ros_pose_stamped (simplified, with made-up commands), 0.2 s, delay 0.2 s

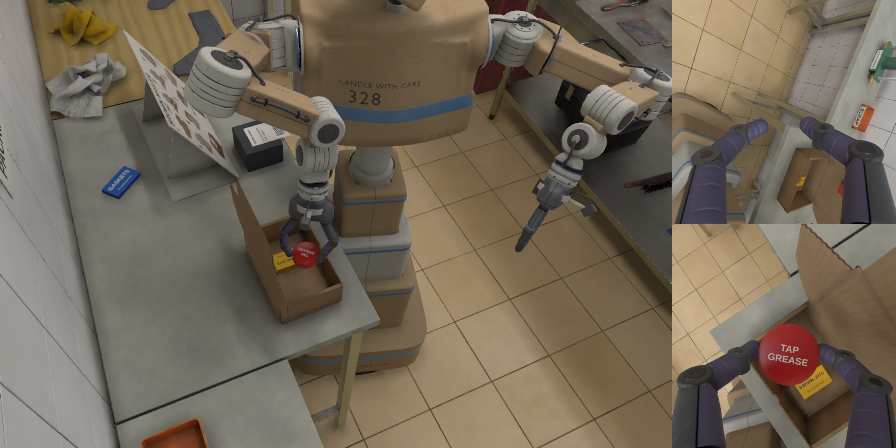R 380 -212 202, 35 -10 -93, -31 -95 -1, 51, tips 0 -29 146, 0 38 146. L 428 235 257, 42 -40 -82, 59 -57 58, 30, tips 0 23 146, 0 -23 146. Base. Camera 1036 -273 1189, -59 11 -80, 12 99 5
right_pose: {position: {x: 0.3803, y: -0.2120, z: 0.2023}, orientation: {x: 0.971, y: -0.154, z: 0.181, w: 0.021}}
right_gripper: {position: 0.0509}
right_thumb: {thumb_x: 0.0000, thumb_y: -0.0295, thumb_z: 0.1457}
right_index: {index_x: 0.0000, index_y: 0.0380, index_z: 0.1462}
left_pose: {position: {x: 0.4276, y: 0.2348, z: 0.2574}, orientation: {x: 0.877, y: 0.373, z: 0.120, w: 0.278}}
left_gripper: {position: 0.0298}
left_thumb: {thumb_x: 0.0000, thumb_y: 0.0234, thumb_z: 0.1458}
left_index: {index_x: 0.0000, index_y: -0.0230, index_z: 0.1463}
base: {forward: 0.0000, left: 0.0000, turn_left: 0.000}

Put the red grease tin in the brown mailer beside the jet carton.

right_pose: {position: {x: 0.3385, y: -0.2319, z: 0.1299}, orientation: {x: 0.965, y: -0.157, z: 0.209, w: 0.029}}
right_gripper: {position: 0.0364}
right_thumb: {thumb_x: 0.0000, thumb_y: -0.0204, thumb_z: 0.1437}
right_index: {index_x: 0.0000, index_y: 0.0236, index_z: 0.1442}
left_pose: {position: {x: 0.4277, y: 0.2346, z: 0.2577}, orientation: {x: 0.877, y: 0.374, z: 0.121, w: 0.278}}
left_gripper: {position: 0.0307}
left_thumb: {thumb_x: 0.0000, thumb_y: 0.0241, thumb_z: 0.1462}
left_index: {index_x: 0.0000, index_y: -0.0234, index_z: 0.1464}
